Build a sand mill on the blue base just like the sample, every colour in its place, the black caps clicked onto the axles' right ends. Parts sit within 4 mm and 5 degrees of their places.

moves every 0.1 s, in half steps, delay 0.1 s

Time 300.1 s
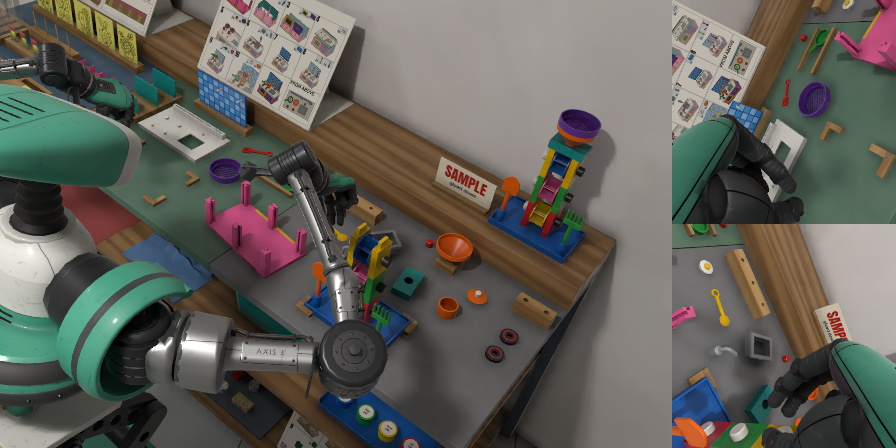C543 R521709484531594487529504596015t515531625i524562625m506562625r490540566l479539560e524692394 L405719553489597523410500456000t515463624i516443626m506456574r490460566l479461559e306681511

R528430535497436518500
R528434535497436518500
R527440533496444516500
R524448528498456513500
R514464520498470508500
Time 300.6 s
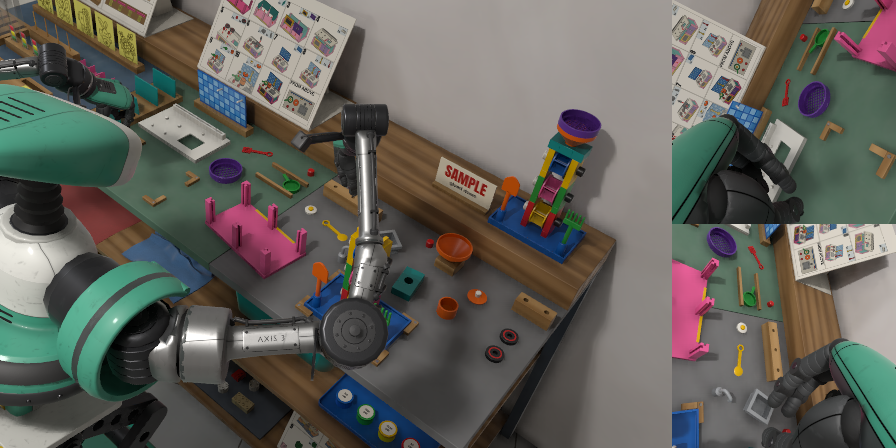C543 R528692492520598497475508597015t515531625i524562625m506562625r490540566l479539560e524687401 L405719553489597523410500456000t515463624i516443626m506456574r490460566l479461559e306681511

R506484510
R502498503500496500500
hold
hold
B502497500
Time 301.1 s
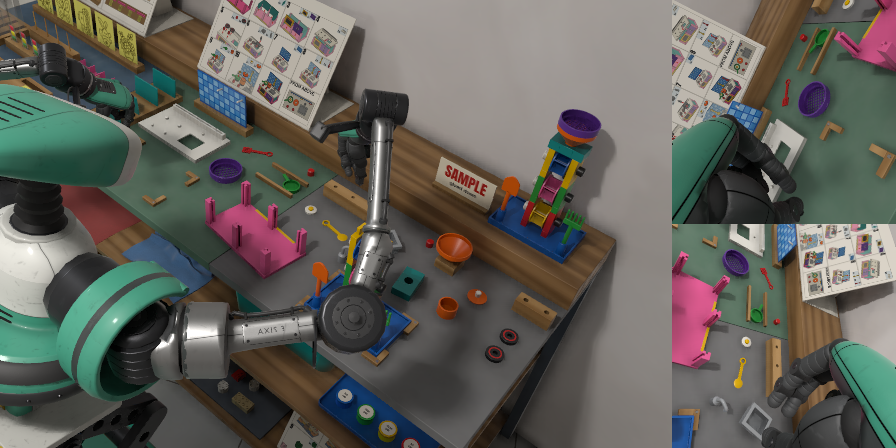C543 R529688493518598499465507594015t515531625i524562625m506562625r490540566l479539560e523685406 L405719553489597523410500456000t515463624i516443626m506456574r490460566l479461559e306681511

B509487500
R503504505 B518473499
B525462499
B528457499
B528459500
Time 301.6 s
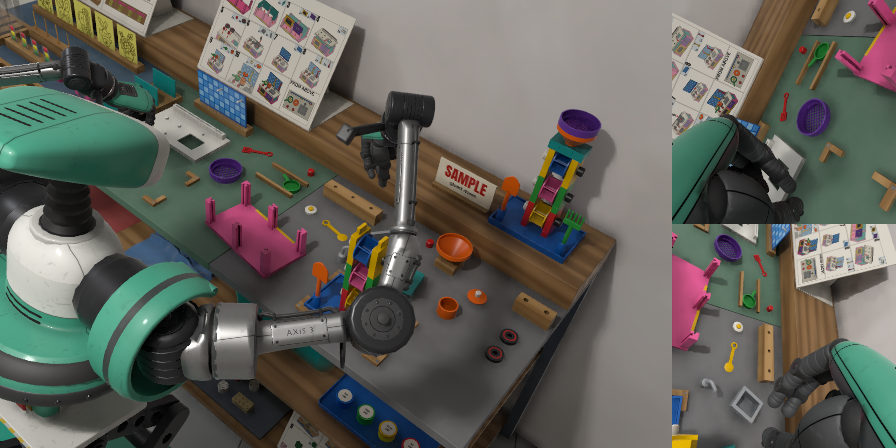C543 R543689494519598499466508594015t515531625i524562625m506562625r490540566l479539560e535685404 L419720553489597523410500456000t515463624i516443626m506456574r490460566l479461559e318681510

B523464499
B515476499
hold
hold
hold
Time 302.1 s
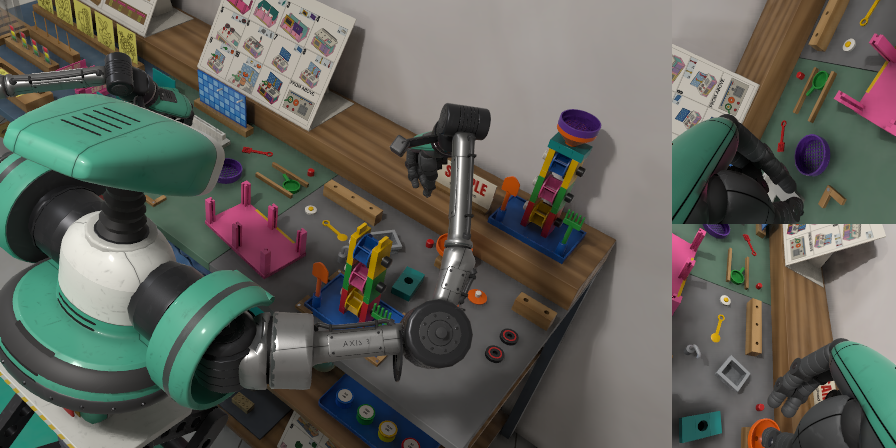C543 R560689490518598499466507594015t515531625i524562625m506562625r490540566l479539560e553685401 L435719550488597523410500457000t515463624i516443626m506456574r490460566l479461559e336682509

hold
hold
hold
hold
hold
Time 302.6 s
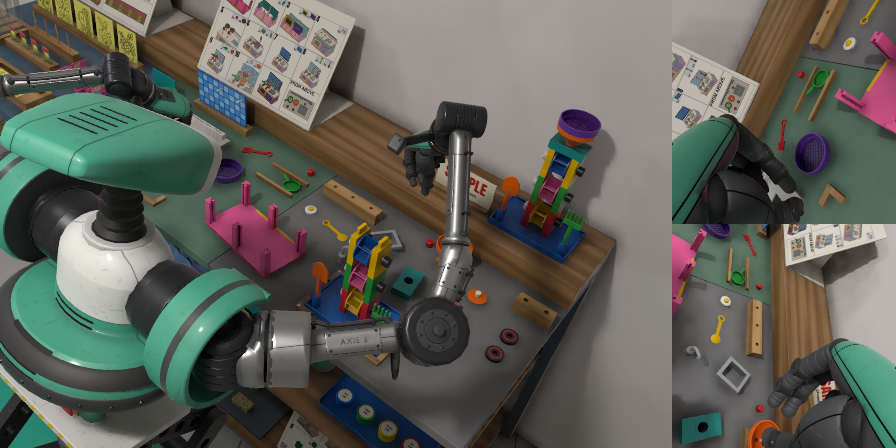C543 R559689490518598499466507594015t515531625i524562625m506562625r490540566l479539560e553685401 L435719550489597523410500457000t515463624i516443626m506456574r490460566l479461559e336682509

hold
hold
R505524501499492503500i500501500m500501500
R509550506499484505500t500494500i500507500m500507500
R513578511499476505500t500488500i500512500m500512500
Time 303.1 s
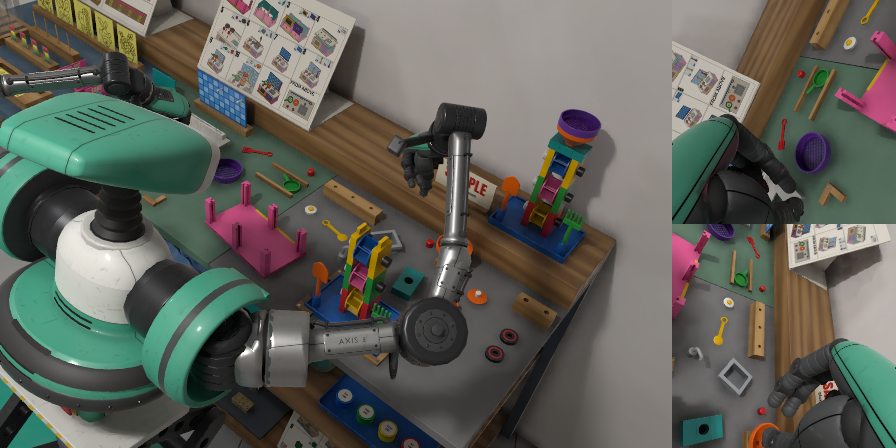C543 R559691491517598499463507592016t515531625i524563625m506563625r490540566l479539560e552686401 L434719550489597523410500457000t515463624i516443626m506456574r490460566l479461559e336682509

R517590513498470508500t500484500i500516500m500516500
R517600513497466511500t500484500i500515500m500515500
R518600515499464510500
R517600513498464508500e496532524
R515598514498464508500e494528532
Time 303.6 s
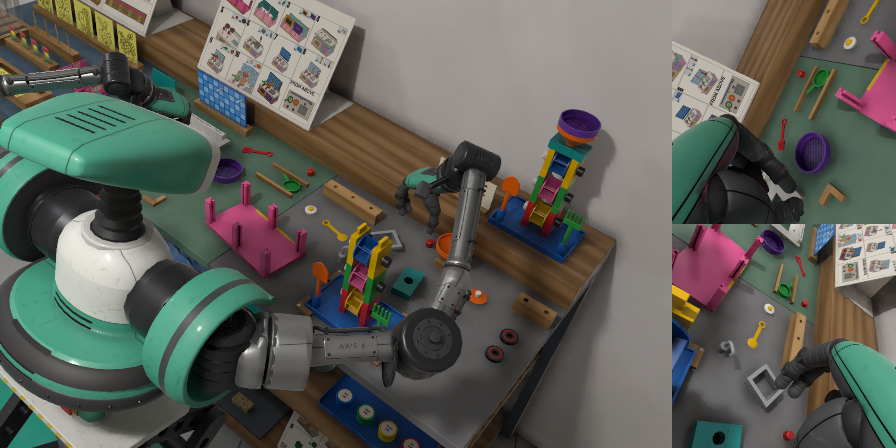C543 R563715495510600501438505578057t515511625i524583625m507583625r490540566l479539560e552696403 L434719550489597523410500457000t515463624i516443626m506456574r490460566l479461559e336682509

R514600512498466508500e491530538
R513602511498468508500e488532542
R511598510498470508500
R510594508498474508500
R506578506499480505500
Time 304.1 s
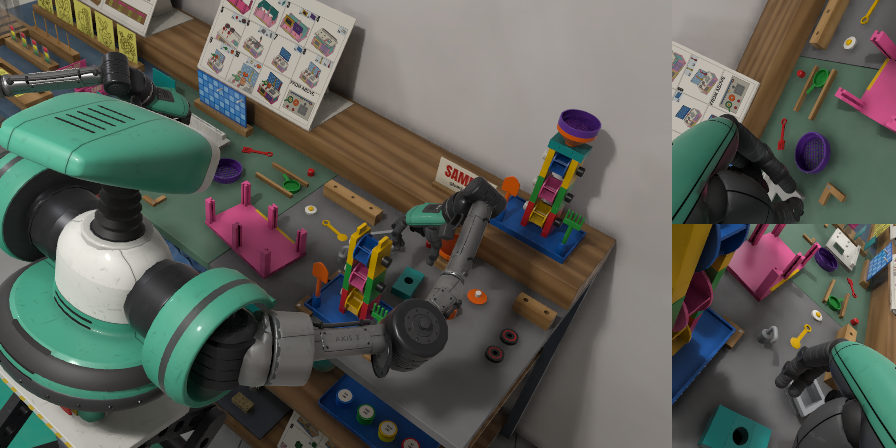C543 R566741498502600501418501557059t515510625i524583625m507584625r490540566l479539560e550704413 L434719550489597523410500457000t515463624i516443626m506456574r490460566l479461559e336682509

R504558502499488503500
R501530502500494500500
hold
hold
hold
hold
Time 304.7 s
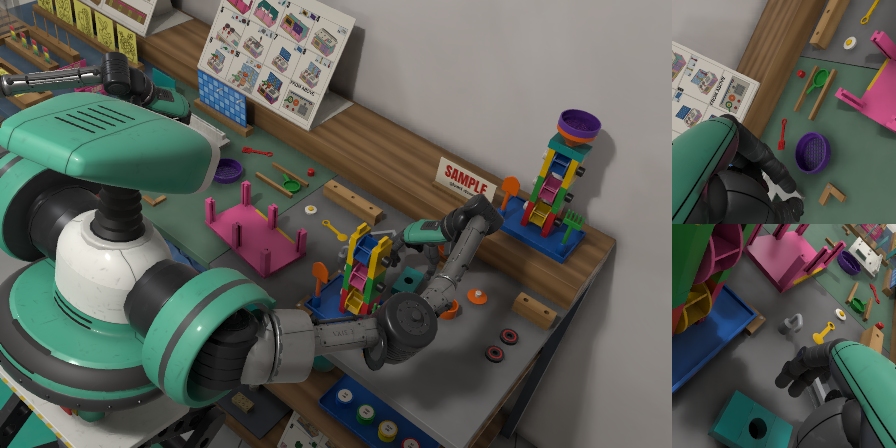C543 R567752499500600500413500550059t515510625i524583625m507584625r490540566l479539560e547708420 L434719550489597523410500457000t515463624i516443626m506456574r490460566l479461559e336682509

R501498497
R501496497
R501496497
hold
hold
hold
